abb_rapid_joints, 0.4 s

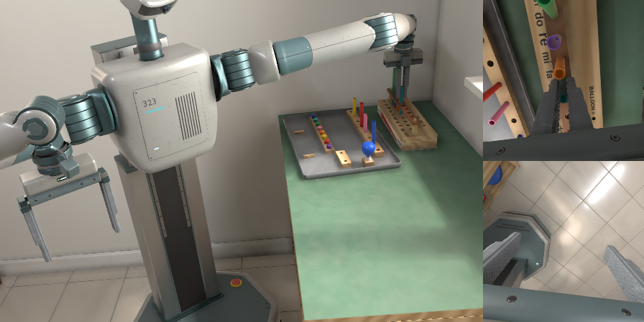R joints 101 69 -77 132 -71 105 -114, 413 -344 288, 0 0 -100, 0 -100 0, 128. L joints 106 59 93 67 76 78 24, 97 917 135, 0 0 -100, 53 84 0, 12. Torso joints 672. Base. Camera 1252 -414 833, -78 42 -48, 52 84 -12
T_ROB_R: MoveAbsJ [101.4,68.5,-76.7,131.6,-70.6,104.8,-113.8], vmax, fine, tool0;
T_ROB_R: g_MoveTo 128.0;
T_ROB_L: MoveAbsJ [105.9,59.3,93.3,66.5,75.7,77.8,23.5], vmax, fine, tool0;
T_ROB_L: g_MoveTo 11.6;
Set_torso [671.6];
Set_base [0.0,0.0,0.0];

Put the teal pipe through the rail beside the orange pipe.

T_ROB_R: MoveAbsJ [101.4,68.4,-76.6,131.6,-70.5,104.8,-113.8], vmax, fine, tool0;
T_ROB_L: MoveAbsJ [105.8,59.4,93.5,66.4,75.6,77.8,23.2], vmax, fine, tool0;
T_ROB_L: g_MoveTo 0.2;
Set_base [-0.2,0.1,0.0];
